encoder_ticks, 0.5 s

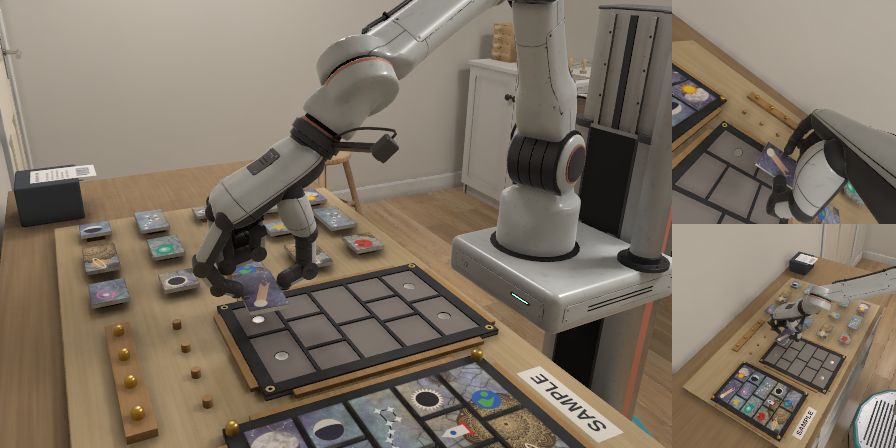R joints -18 14 98 -37 40 30, 696 172 63, 3 -2 -100, 100 -8 3, 25, tips 24 33 155, 24 96 157, 9 63 92, -14 59 83, -31 58 75. Torso joints 380. Base. Camera 910 821 442, -41 -82 -39, -89 45 0
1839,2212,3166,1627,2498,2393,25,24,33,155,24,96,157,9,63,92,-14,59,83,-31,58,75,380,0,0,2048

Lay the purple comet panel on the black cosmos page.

1760,2272,3118,1560,2508,2487,10,24,38,153,25,91,155,9,63,92,-14,59,83,-30,58,75,380,0,0,2048
